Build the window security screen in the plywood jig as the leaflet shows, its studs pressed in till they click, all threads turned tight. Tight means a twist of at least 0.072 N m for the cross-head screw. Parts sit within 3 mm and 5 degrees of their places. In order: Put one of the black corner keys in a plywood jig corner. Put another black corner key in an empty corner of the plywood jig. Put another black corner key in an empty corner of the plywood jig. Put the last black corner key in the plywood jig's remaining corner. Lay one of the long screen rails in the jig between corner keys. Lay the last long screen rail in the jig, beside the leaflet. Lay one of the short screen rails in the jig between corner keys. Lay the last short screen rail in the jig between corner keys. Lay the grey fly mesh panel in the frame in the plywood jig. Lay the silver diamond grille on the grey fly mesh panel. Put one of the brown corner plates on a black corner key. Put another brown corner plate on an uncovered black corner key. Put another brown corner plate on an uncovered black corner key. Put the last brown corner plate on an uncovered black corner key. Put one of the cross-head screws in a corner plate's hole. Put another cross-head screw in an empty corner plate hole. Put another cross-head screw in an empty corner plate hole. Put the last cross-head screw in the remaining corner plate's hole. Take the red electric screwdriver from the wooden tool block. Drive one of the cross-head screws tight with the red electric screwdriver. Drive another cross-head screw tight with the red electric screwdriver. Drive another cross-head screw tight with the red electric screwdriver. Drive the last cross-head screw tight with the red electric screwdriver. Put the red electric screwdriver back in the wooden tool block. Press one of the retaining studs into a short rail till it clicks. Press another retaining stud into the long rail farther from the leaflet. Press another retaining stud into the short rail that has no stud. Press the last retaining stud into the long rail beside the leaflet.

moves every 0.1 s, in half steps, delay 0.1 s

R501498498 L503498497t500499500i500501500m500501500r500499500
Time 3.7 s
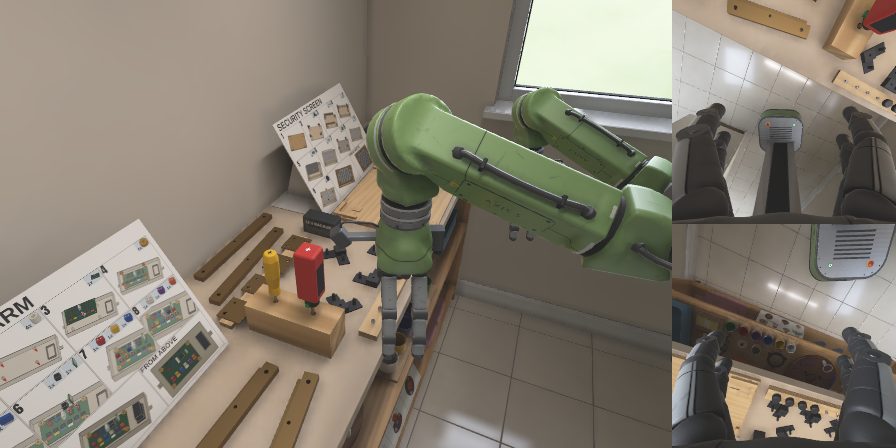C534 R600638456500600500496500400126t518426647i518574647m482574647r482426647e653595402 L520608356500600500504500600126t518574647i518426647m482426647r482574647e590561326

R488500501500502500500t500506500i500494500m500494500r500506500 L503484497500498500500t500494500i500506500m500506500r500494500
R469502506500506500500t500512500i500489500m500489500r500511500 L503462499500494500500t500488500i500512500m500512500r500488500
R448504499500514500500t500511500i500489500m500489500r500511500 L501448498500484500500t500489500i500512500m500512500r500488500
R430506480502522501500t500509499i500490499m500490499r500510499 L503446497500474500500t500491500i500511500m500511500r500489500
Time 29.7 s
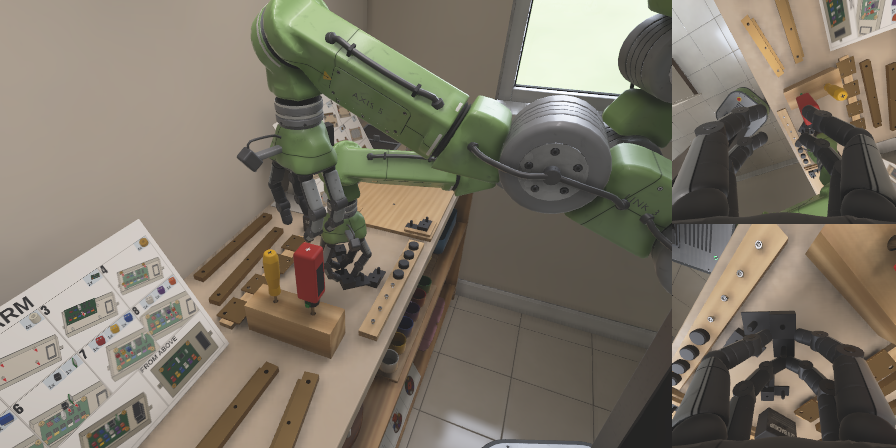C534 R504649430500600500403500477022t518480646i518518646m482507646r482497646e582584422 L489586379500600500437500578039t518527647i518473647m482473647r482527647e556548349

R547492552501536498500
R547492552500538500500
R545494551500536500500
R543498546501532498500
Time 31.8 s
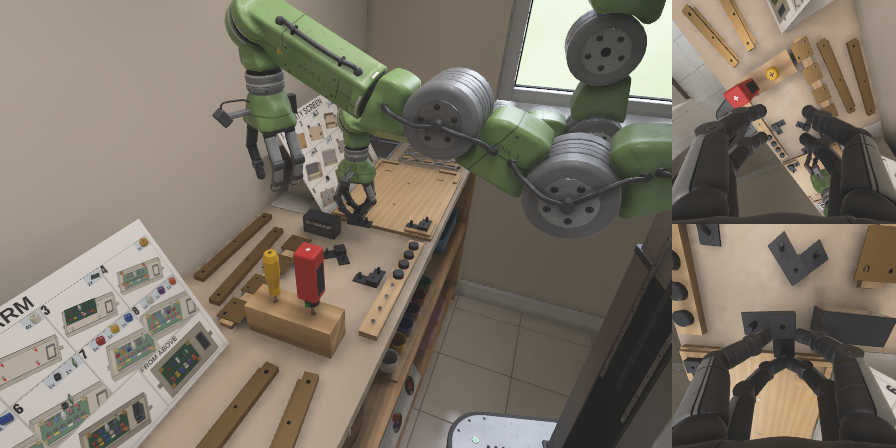C534 R512649487501600498406501535022t518480646i518518646m482507646r482497646e585584454 L472587419501600499446501584039t518527647i518473647m482473647r482527647e539548379

B518483486
B529473478
B534467474
B535466474
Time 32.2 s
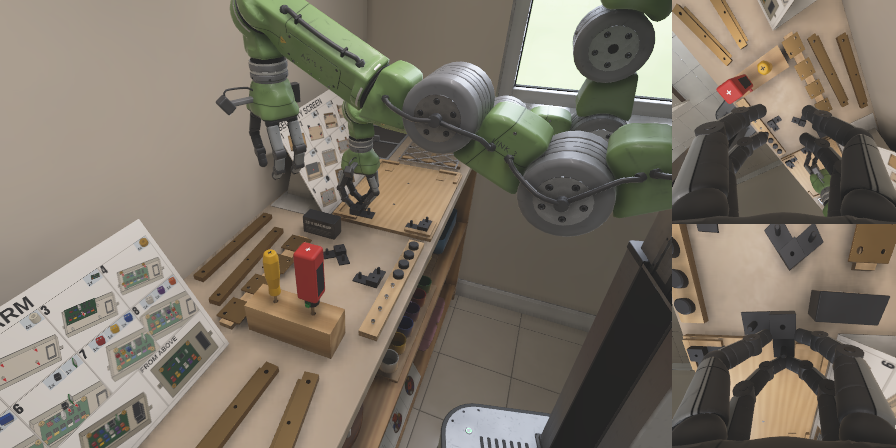C534 R512645496499600501408499539022t518480646i518518646m482507646r482497646e579584469 L470584429499600502449498586039t518527647i518473647m482473647r482527647e529548397

B529472479
Rt500519492 B517483487
hold
hold
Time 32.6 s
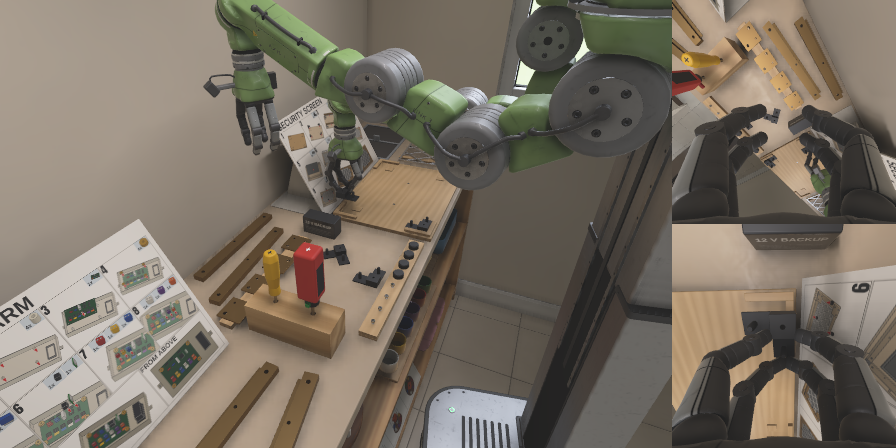C534 R506650521501600498410502544022t518481646i518519646m482507646r482497646e577584479 L460587458501600499455502589039t518527647i518473647m482473647r482527647e523548410

hold
hold
R491514520499500497500
hold
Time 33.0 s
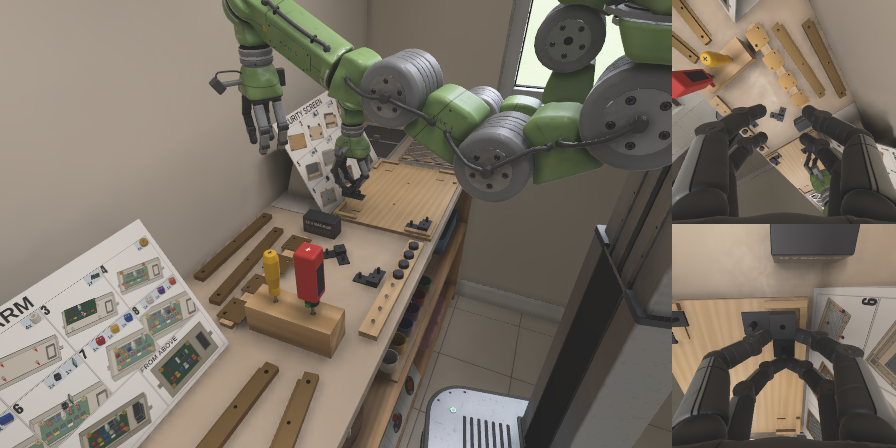C534 R509646514500600501410499544022t518481646i518519646m482507646r482497646e576584480 L465585449500600501454499589039t518527647i518473647m482473647r482527647e523548410

hold
R504494495
hold
hold
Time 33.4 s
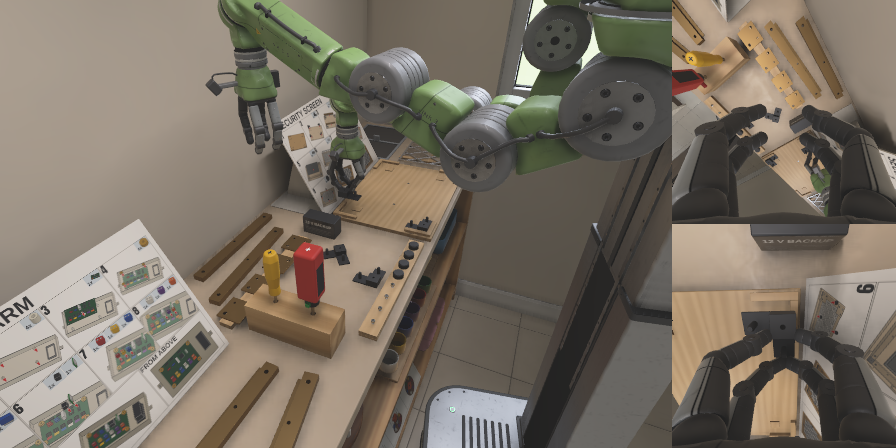C534 R507648518501600500410501544022t518481646i518519646m482507646r482497646e576584480 L462586454500600500454500589039t518527647i518473647m482473647r482527647e523548410

R502506490 L505496494
R499524493
R497528497501500498500
R498522499
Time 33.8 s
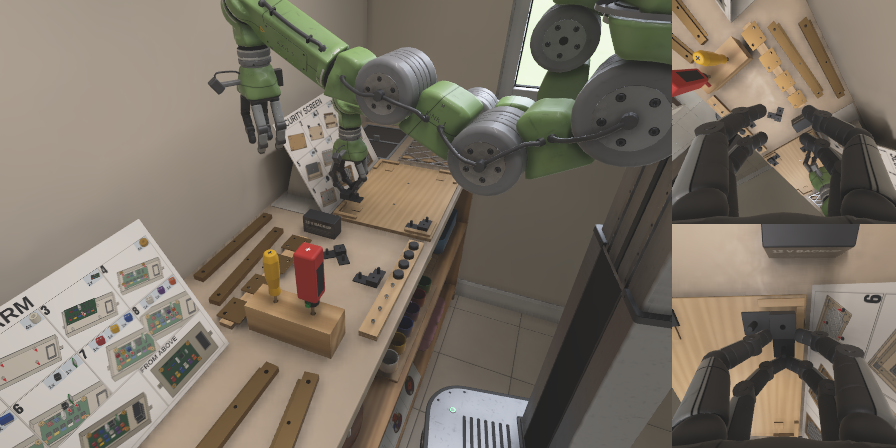C534 R508650515501600500410501544022t518481646i518519646m482507646r482497646e576585479 L463585452500600500454500589039t518527647i518473647m482473647r482527647e522547410

L503498497
hold
hold
R504498495
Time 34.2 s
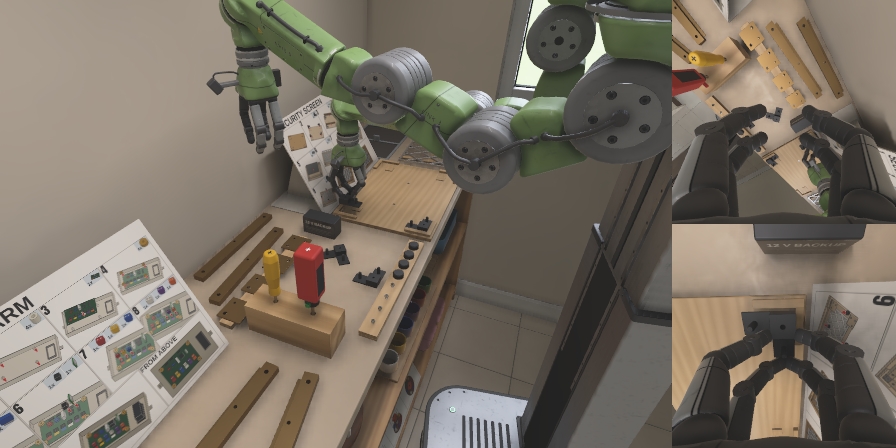C534 R508652515501600501410501544022t518481646i518519646m482507646r482497646e576586479 L463586453500600500454500589039t518527647i518473647m482473647r482527647e523548410

hold
hold
hold
hold
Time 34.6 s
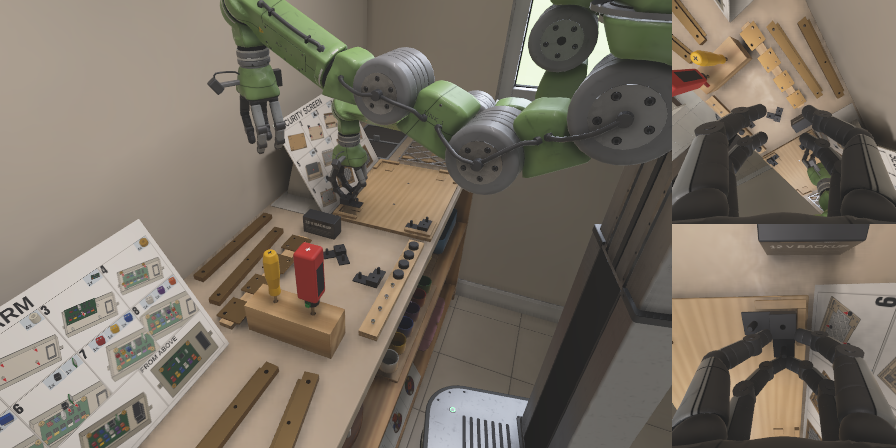C534 R508653515501600501410501544022t518481646i518519646m482507646r482497646e576586479 L463586453500600500454500589039t518527647i518473647m482473647r482527647e523548410

hold
hold
hold
hold
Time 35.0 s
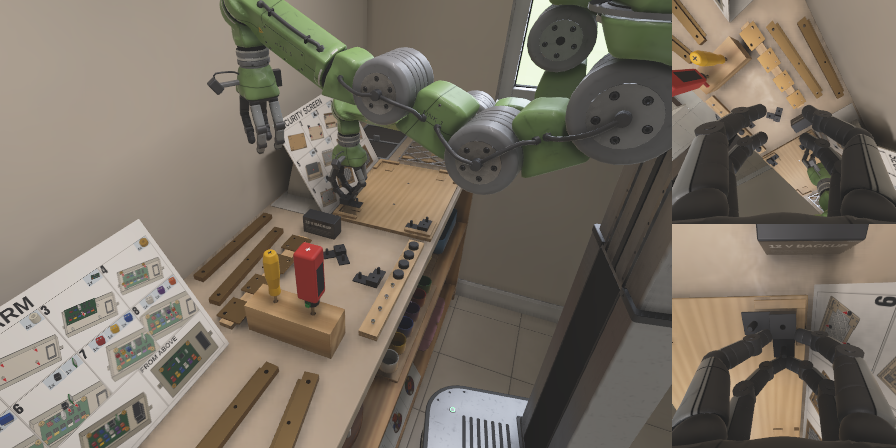C534 R508652515501600501410501544022t518481646i518519646m482507646r482497646e576586479 L463586453500600500454500589039t518527647i518473647m482473647r482527647e523548410

R501498498
hold
hold
hold
Ri500476490
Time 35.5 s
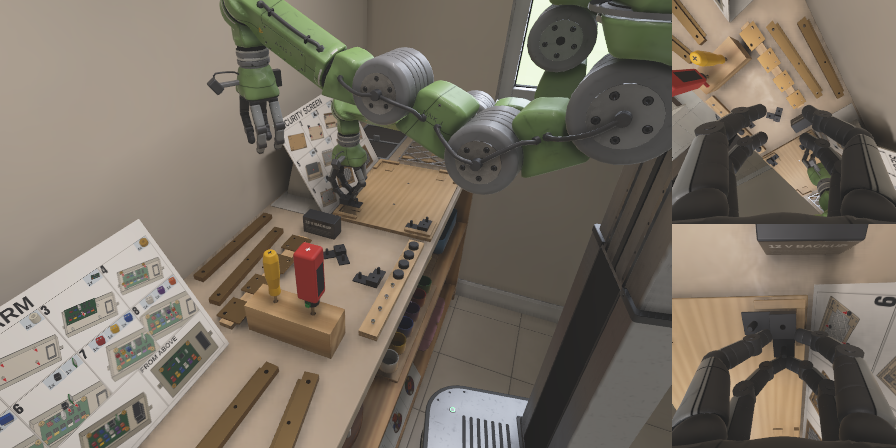C534 R508652515501600501410501544022t518481646i518519646m482507646r482497646e576586479 L463586453500600500454500589039t518527647i518473647m482473647r482527647e523548410

R503498499
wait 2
R501498498
hold
R502508501
R505526504499500502500
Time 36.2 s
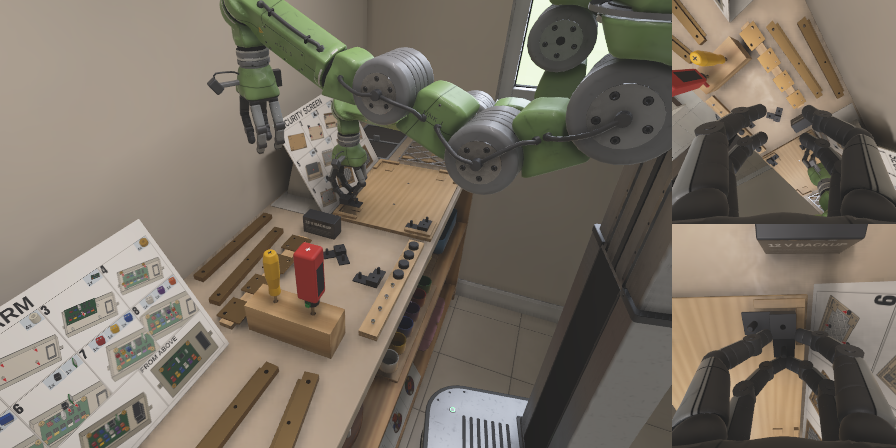C534 R508653516501600501410501544022t518481646i518519646m482507646r482497646e576586479 L463586453500600500454500589039t518527647i518473647m482473647r482527647e523548410

R505534504
R504530502
R503518499502500501500
hold
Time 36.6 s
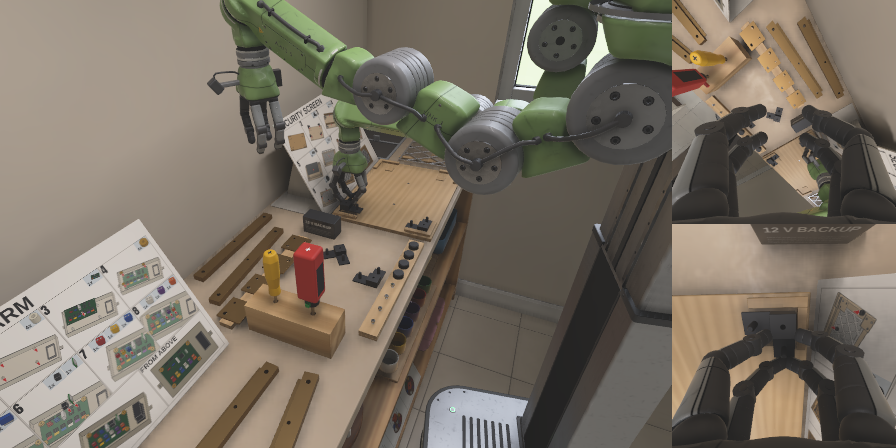C534 R508659517501600500410501544022t518481646i518519646m482507646r482497646e576589480 L463586453500600500454500589039t518527647i518473647m482473647r482527647e523548410

hold
R500498496
R497498497
R495498496
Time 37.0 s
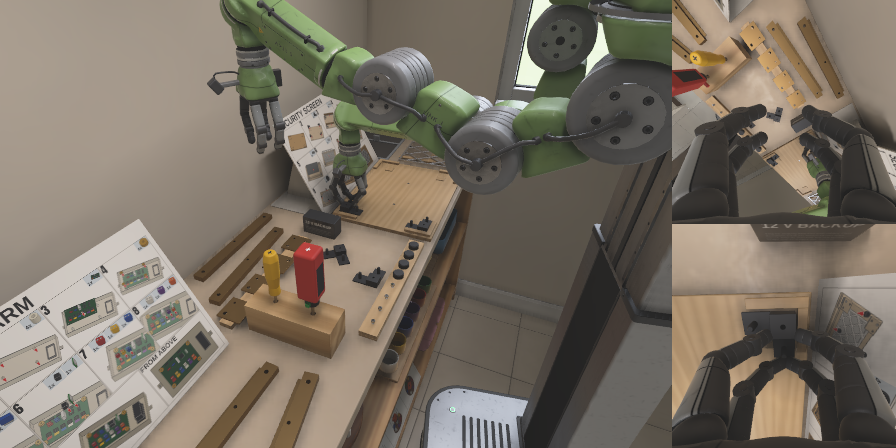C534 R508660517500600501410500544022t518481646i518519646m482507646r482497646e576589480 L463586453500600500454500589039t518527647i518473647m482473647r482527647e523548410

R495498496
R499500497
R502502496
R503502497
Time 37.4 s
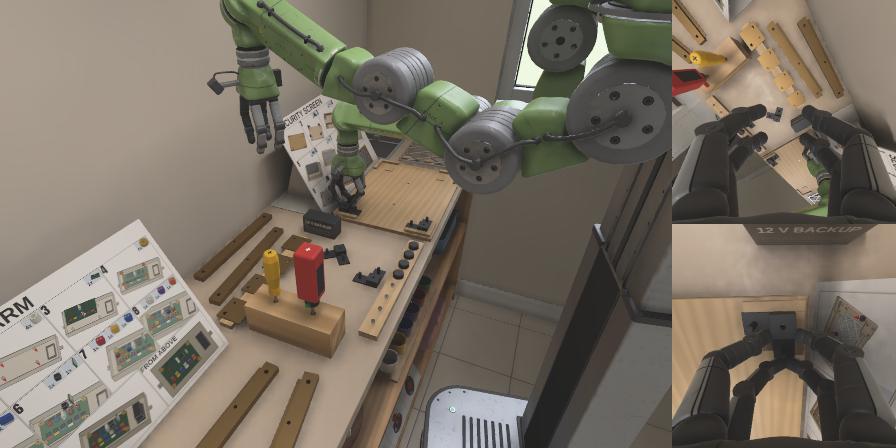C534 R507660516500600501410500544022t518481646i518519646m482507646r482497646e575589480 L463586453500600500454500589039t518527647i518473647m482473647r482527647e523548410

R503502497
R503502499
R503502499
hold
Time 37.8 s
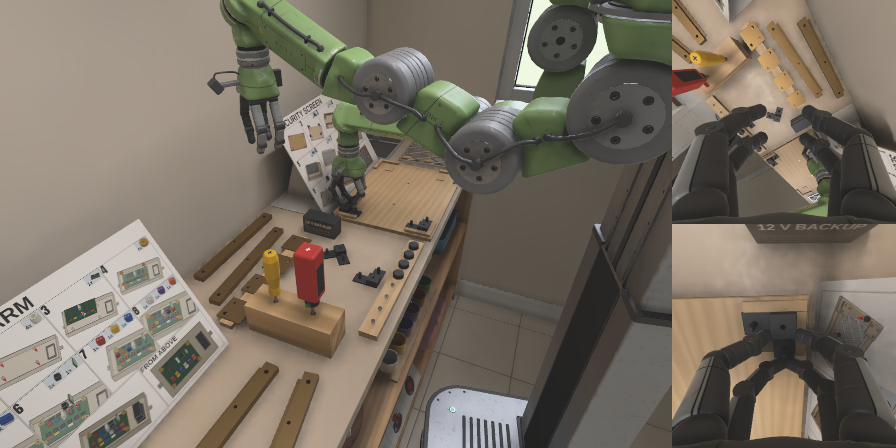C534 R507661516500600501410500544022t518481646i518519646m482507646r482497646e575589480 L463586453500600500454500589039t518527647i518473647m482473647r482527647e523548410

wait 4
R503500497
hold
hold
Rt500510496i500487496m500487494r500514493
Rt500499500i500499500m500499500r500501500
Ri500501500m500501500r500499500
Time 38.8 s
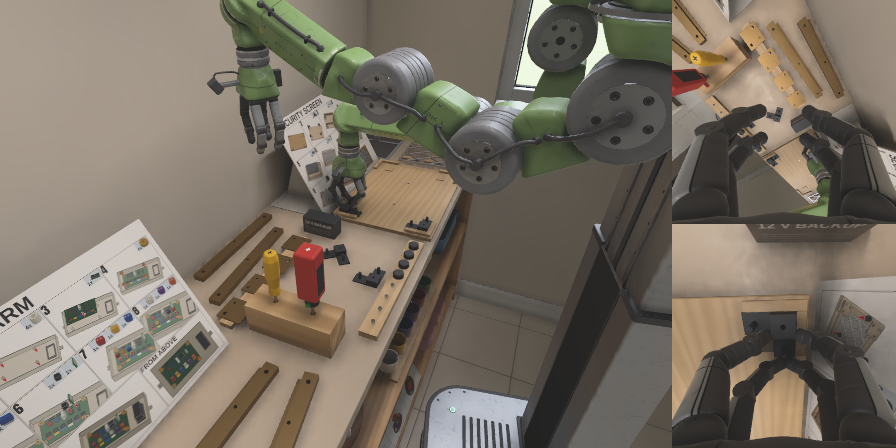C534 R507661516500600501410500544024t518480646i518520646m482508647r482496647e576590480 L463586453500600500454500589039t518527647i518473647m482473647r482527647e523548410

Rt500499500i500501500m500501500r500499500
Rt500498500i500502500m500501499r500498499
Rt500497500i500503500m500502499r500498499
Rt500493500i500508501m500511500r500489500
Rt500495500i500509500m500514500r500484500
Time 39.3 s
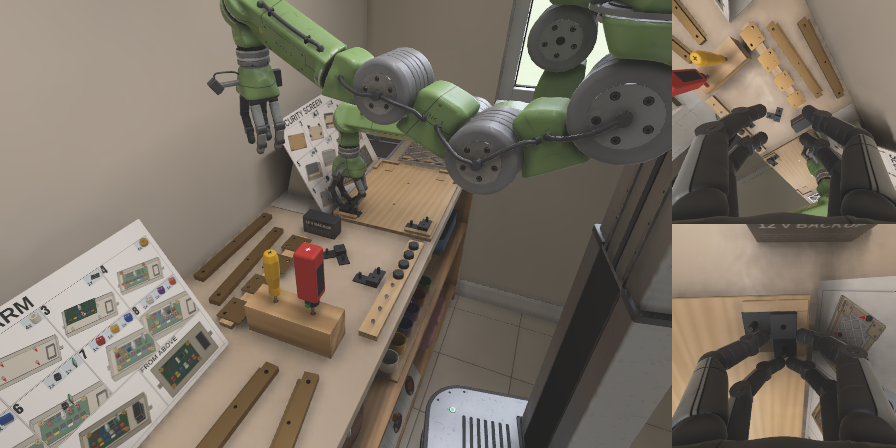C534 R508661516500600501410500544030t518475646i518522646m482512646r482492646e576590480 L463586453500600500454500589039t518527647i518473647m482473647r482527647e523548410

Rt500498500i500510501r500484500
Rt500501500i500509501m500507500r500490500
Rm500505501
Rt500502500i500505501m500504501
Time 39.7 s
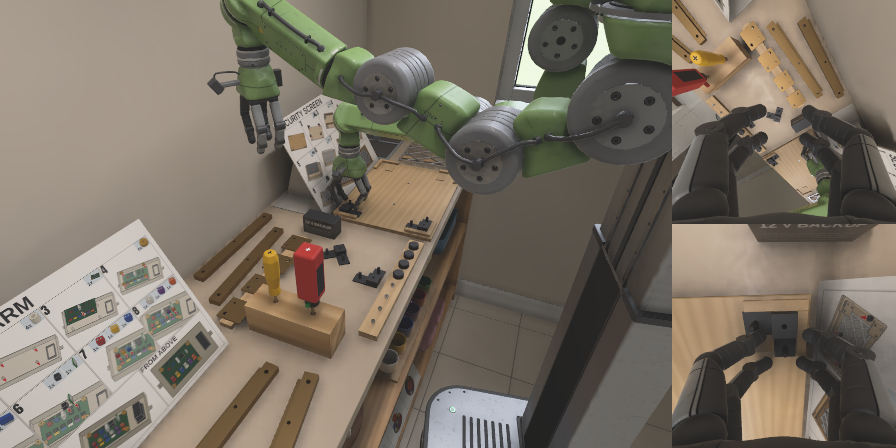C534 R508661516500600501410500544042t518474646i518532647m482522646r482477646e576590480 L463586453500600500454500589039t518527647i518473647m482473647r482527647e523548410

Rt500502500i500498500
Rt500502500i500494500m500504501
Ri500492500m500505501
R501492498
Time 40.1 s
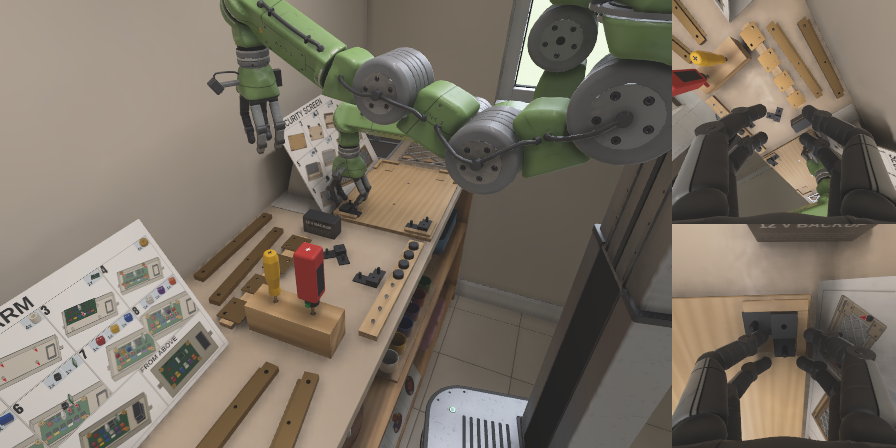C534 R508661516500600501410500544036t518476646i518528647m482523646r482476646e576590480 L463586453500600500454500589039t518527647i518473647m482473647r482527647e523548410

R501480498i500495500
R502466496t500499500i500497499r500498500
R500454489500496500500m500499500
R497454468500488500500i500501500
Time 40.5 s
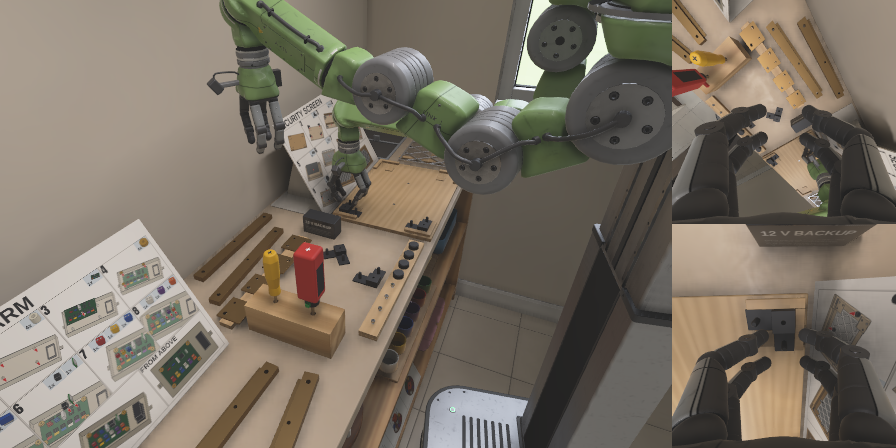C534 R507655516500600501410500543033t518475646i518524646m482527647r482475647e576587479 L463586453500600500454500589039t518527647i518473647m482473647r482527647e523548410

R493462438500476500500t500499500
R488472415500468500500
R486482408498464499500
R485488408498464499500
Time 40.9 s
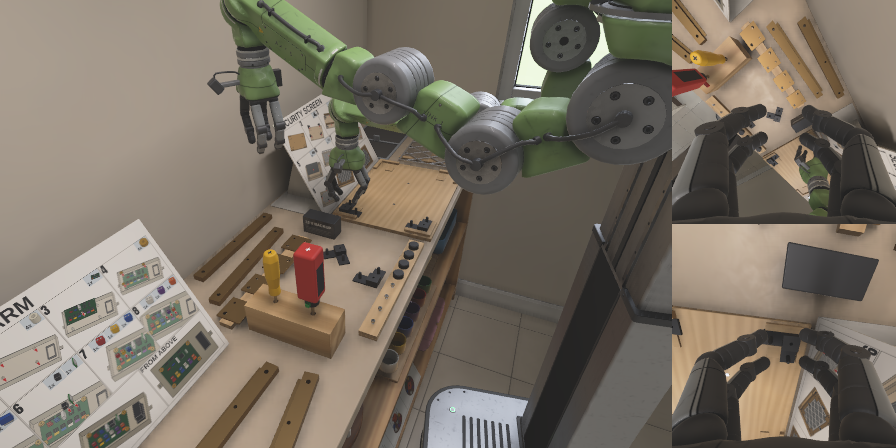C534 R505649500500600501403500523034t518474646i518525647m482526647r482475647e578585473 L463586453500600500454500589039t518527647i518473647m482473647r482527647e523547410

R486494408498464499500
R488498409498464499500
R487500411499466502500
R488506414499468502500
